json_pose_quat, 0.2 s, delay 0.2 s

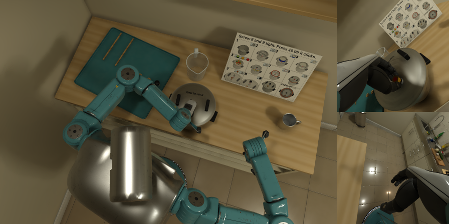R 330 -382 237, 14 27 -95, -41 -86 -30, 66, tips 15 7 124, 21 88 125, 4 88 125. L 406 -39 190, 0 0 -100, -98 -20 0, 14, tips 15 -31 124, 24 -61 125, 6 -59 125. Base. Camera 60 -190 1395, 23 19 -95, 51 -86 -5
{"right": {"position": [0.330, -0.382, 0.237], "rotation": [0.148, -0.964, 0.219, -0.037], "gripper": 0.066, "thumb": [0.015, 0.007, 0.124], "index": [0.021, 0.088, 0.125], "middle": [0.004, 0.088, 0.125]}, "left": {"position": [0.406, -0.039, 0.190], "rotation": [0.001, 0.774, -0.633, 0.000], "gripper": 0.014, "thumb": [0.015, -0.031, 0.124], "index": [0.024, -0.061, 0.125], "middle": [0.006, -0.059, 0.125]}, "base": [0.000, 0.000, 0.000]}

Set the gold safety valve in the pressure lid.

{"right": {"thumb": [0.014, 0.006, 0.124], "index": [0.021, 0.087, 0.125]}, "left": {"position": [0.407, -0.038, 0.189], "rotation": [0.001, 0.502, -0.865, -0.001], "gripper": 0.000, "thumb": [0.017, -0.046, 0.119], "index": [0.022, -0.051, 0.122], "middle": [0.006, -0.055, 0.123]}}
